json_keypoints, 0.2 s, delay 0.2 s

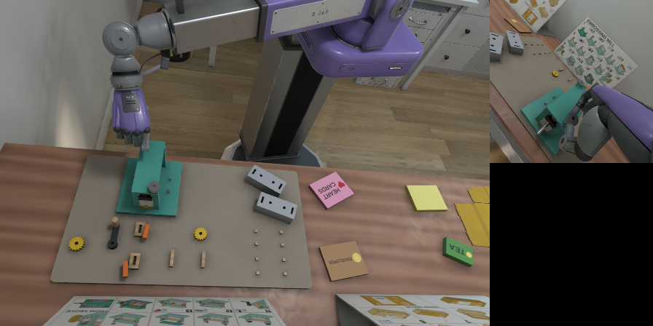R 276 -616 120, 0 1 -100, 100 4 0, 3, tips 17 31 104, 18 64 105, 7 33 74, -8 30 67, -17 31 60. Base. Camera 785 -605 766, -53 28 -81, 23 96 18
{"arm": {"points": [276.0, -617.6, 240.4, 264.3, -616.5, 120.5, 287.2, -615.5, 120.4], "thumb": [17.3, 30.6, 104.1], "index": [18.1, 64.5, 105.1], "middle": [6.7, 32.6, 74.4], "ring": [-7.9, 29.5, 67.4], "little": [-16.9, 30.8, 59.7]}, "base": [0.0, 0.0, 0.000]}

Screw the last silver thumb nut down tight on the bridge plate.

{"arm": {"points": [274.8, -618.1, 231.6, 265.0, -616.6, 111.5, 284.9, -615.7, 111.6], "thumb": [16.9, 32.8, 102.9], "index": [18.5, 59.6, 102.8], "middle": [6.7, 32.7, 74.7], "ring": [-8.1, 29.6, 66.0], "little": [-15.9, 30.9, 60.5]}, "base": [-0.1, -0.1, 0.000]}
